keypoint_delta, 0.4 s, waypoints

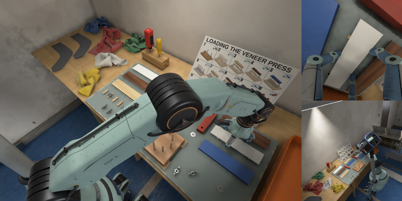R 314 707 307, 0 100 -1, 68 1 73, 83, tips 0 -38 147, 46 30 147, -46 30 147. Base. Camera 741, -6 79 61, 100 7 0

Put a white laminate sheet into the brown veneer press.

R498482500510500511490500490t500509498i499497500m501497500 B500500500
